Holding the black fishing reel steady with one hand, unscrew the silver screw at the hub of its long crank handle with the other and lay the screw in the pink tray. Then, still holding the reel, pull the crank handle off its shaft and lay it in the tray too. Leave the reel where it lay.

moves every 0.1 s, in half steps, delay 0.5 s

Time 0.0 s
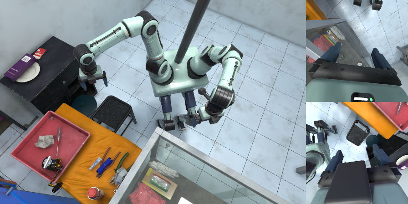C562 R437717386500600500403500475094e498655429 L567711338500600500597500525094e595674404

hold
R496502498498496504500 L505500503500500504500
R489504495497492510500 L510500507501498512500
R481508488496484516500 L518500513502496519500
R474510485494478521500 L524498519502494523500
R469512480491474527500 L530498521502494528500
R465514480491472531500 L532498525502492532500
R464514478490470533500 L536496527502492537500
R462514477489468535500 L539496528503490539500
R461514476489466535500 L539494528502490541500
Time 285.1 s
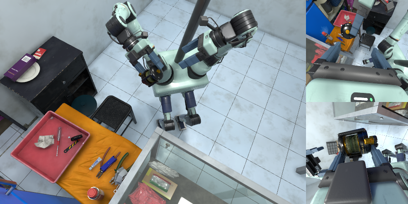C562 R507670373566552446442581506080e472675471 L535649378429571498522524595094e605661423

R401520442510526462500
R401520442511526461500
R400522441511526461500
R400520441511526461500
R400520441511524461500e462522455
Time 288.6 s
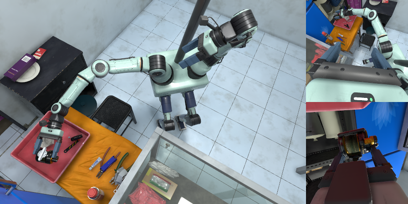C562 R379751305482518403598503483080e437724417 L535649378429571498522524595094e604661423

hold
hold
hold
hold
hold
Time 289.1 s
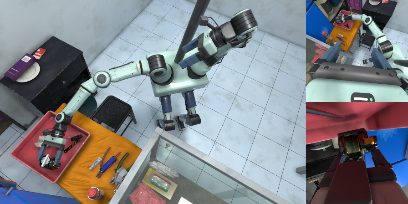C562 R376769301478520404597499478080e439738410 L534649378429571498522524595094e604661423

hold
hold
R500494500
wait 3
R502504501
R502510501
R502516501
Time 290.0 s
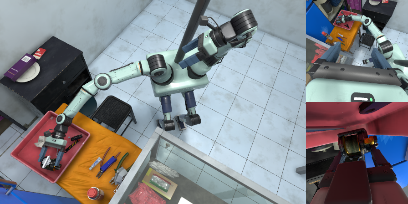C562 R376772301478520404597500478080e440739408 L535649378429571498522524595094e604661423

R502516501
R502512501
R502510501
R500508500
R500508500
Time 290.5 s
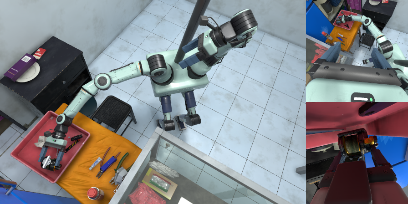C562 R376773301478520404597499478080e439740408 L535649378429571498522524595094e604661423

hold
hold
hold
R500500500
hold
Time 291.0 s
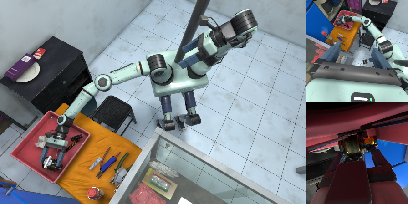C562 R376775301478520404597499478080e440742408 L535649378429571498522524595094e604661423

hold
hold
R500500500500500500514
hold
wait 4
R500502500
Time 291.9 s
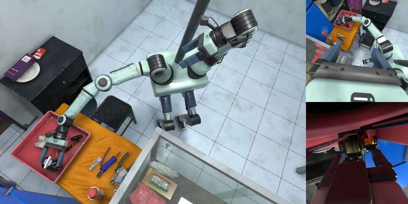C562 R376775301478520404597499478094e440742408 L535649378429571498522524595094e604661423

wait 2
R501486507
R504470515
R505446525
R508432533
R509414540
R510404547
R512396553
R514396554
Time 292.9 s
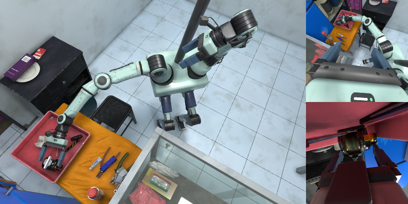C562 R377773302478520404597499477094e439741410 L535649378429571498522524595094e604661423

R514404549
R510416543
R509432536
R506446528
R505466518
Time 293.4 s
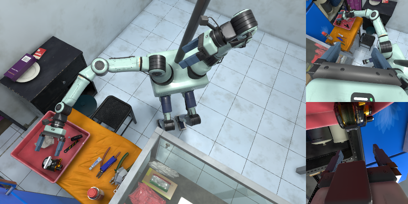C562 R378754311478520404597499477094e436726424 L535649378429571498522524595094e604661423

hold
hold
hold
hold
hold
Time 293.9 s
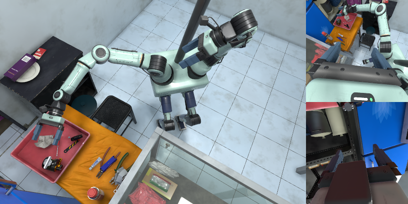C562 R380739319478520404597499478094e438711433 L535649378429571498522524595094e604661423

hold
hold
hold
hold
hold
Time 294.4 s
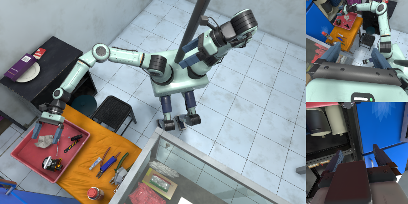C562 R381737320478520404597499478094e438709434 L535649378429571498522524595094e604661423

hold
hold
hold
hold
hold
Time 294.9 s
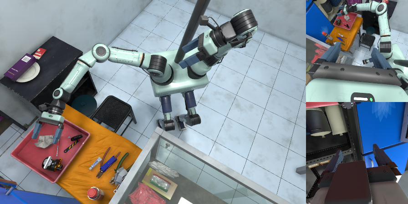C562 R381737320478520404597499478094e438710434 L535649378429571498522524595094e604661423

done
